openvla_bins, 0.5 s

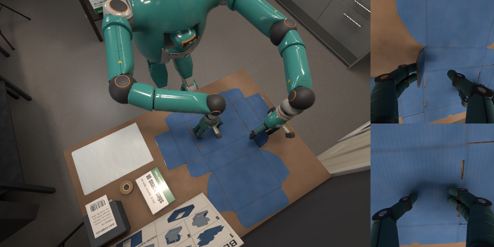R 97 35 847, -1 42 91, -91 38 -18, 59, tips 0 -39 146, 12 38 147, -12 38 146. L 305 43 781, -23 51 83, -88 25 -40, 58, tips 0 39 146, 12 -34 146, -12 -37 147. Base. Camera 808, 1 -40 -92

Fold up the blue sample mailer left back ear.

128 128 128 128 128 128 143 128 128 128 128 128 128 128 128 128 67 162 147 111 150 116 117 128 128 128 128 127 128 128 128 128 128 128 128
